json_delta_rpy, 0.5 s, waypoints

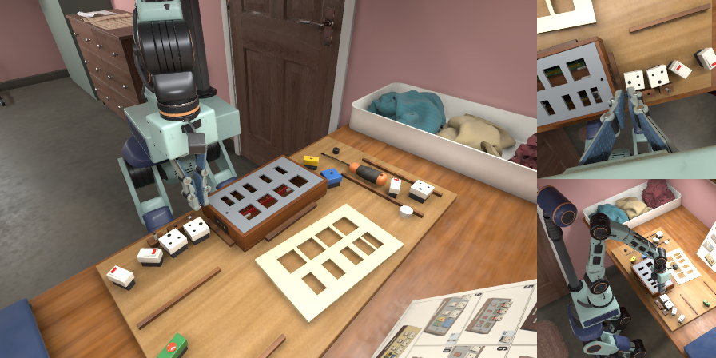R 358 -88 890, 0 -1 -100, 13 -99 1, 8. Base. Camera 802 -225 1278, -65 45 -61, 58 82 -1

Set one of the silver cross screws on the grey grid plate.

{"arm": {"position": {"x": 27.6, "y": 45.5, "z": -13.4}, "rotation": {"roll": 0.0, "pitch": -0.1, "yaw": 0.0}, "grip": 0.00}, "base": {"forward": -0.1, "left": -0.1, "turn_left": 0.0}}
